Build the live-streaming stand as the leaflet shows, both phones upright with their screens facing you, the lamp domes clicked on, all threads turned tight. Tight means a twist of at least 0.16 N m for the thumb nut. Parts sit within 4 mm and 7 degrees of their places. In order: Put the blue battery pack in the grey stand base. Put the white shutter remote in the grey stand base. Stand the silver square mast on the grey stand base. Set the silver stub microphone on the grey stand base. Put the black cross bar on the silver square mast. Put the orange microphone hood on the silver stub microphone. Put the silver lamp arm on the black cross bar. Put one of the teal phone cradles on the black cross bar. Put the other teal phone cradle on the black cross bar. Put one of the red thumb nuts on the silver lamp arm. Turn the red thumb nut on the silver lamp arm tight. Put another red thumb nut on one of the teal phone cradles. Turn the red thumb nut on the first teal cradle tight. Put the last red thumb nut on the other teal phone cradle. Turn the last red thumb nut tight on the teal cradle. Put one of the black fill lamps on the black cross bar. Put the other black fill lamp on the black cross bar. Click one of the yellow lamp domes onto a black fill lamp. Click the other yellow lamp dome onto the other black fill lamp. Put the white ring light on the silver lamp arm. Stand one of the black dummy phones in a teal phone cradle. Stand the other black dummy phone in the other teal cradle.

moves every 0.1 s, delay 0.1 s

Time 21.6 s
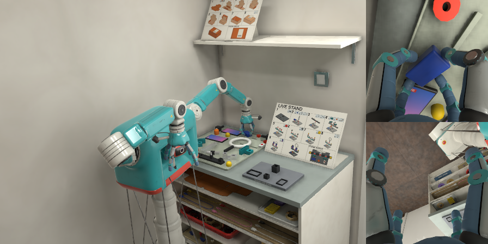C519 R480652571500600500554500584126t500427623i572500623m500572623r428500623e431611521 L585729809502600500541499409059t500535623i527500623m500463624r473500623e537634773

Li495500500r505500500
Li495500500r501500500
Lt500492498i488500495m500513497r512500495
Lt500483495i477500488m500526492r524500488
Lt500477492i469500480m500534486r532500480
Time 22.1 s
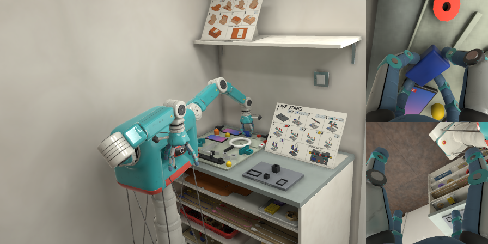C519 R480652571500600500554500584126t500427623i572500623m500572623r428500623e431611521 L585729809502600500541499409057t500535623i522500624m500464623r477500624e537634773

hold
hold
L499495500
L499491500
L500485500
